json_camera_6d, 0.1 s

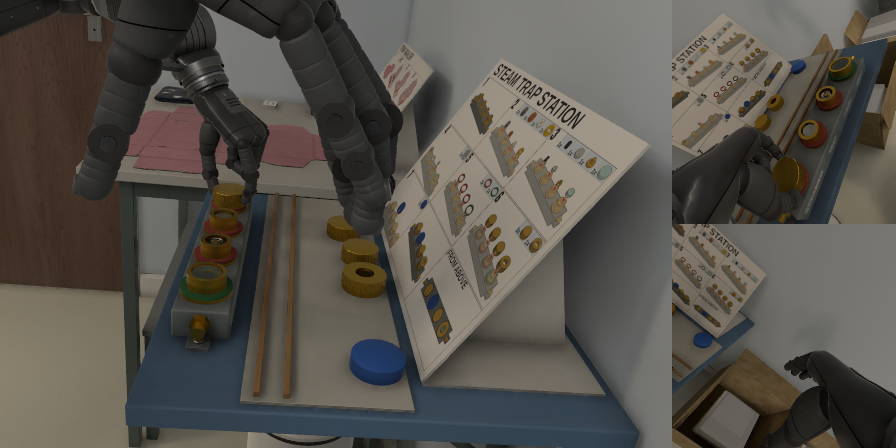R -48 -19 280, -11 91 41, 99 5 16, 96, tips 15 -12 123, 21 106 124, 4 106 125, -13 107 122, -28 104 102. L -150 -48 857, -11 90 41, -85 -30 43, 24, tips 15 -21 124, 14 -77 125, 7 -44 64, -10 -41 57, -21 -40 52. Base. Camera 386, 11 -91 -41
{"right": {"position": [-0.048, -0.019, 0.280], "rotation": [-0.120, -0.421, 0.899, 0.986, 0.053, 0.156], "gripper": 0.096, "thumb": [0.015, -0.012, 0.123], "index": [0.021, 0.106, 0.124], "middle": [0.004, 0.106, 0.125], "ring": [-0.013, 0.107, 0.122], "little": [-0.028, 0.104, 0.102]}, "left": {"position": [-0.150, -0.048, 0.857], "rotation": [-0.513, 0.300, -0.804, -0.851, -0.302, 0.430], "gripper": 0.024, "thumb": [0.015, -0.021, 0.124], "index": [0.014, -0.077, 0.125], "middle": [0.007, -0.044, 0.064], "ring": [-0.010, -0.041, 0.057], "little": [-0.021, -0.040, 0.052]}, "base": [0.000, 0.000, 0.000]}

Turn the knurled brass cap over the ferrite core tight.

{"right": {"position": [-0.049, -0.019, 0.279], "rotation": [-0.120, -0.422, 0.899, 0.986, 0.052, 0.156], "gripper": 0.096, "thumb": [0.015, -0.012, 0.123], "index": [0.021, 0.106, 0.124], "middle": [0.004, 0.106, 0.125], "ring": [-0.013, 0.107, 0.122], "little": [-0.028, 0.104, 0.102]}, "left": {"position": [-0.150, -0.047, 0.857], "rotation": [-0.709, 0.210, -0.673, -0.696, -0.361, 0.620], "gripper": 0.009, "thumb": [0.017, -0.046, 0.118], "index": [0.018, -0.052, 0.119], "middle": [0.007, -0.045, 0.063], "ring": [-0.010, -0.042, 0.056], "little": [-0.021, -0.040, 0.052]}, "base": [0.000, 0.000, 0.000]}
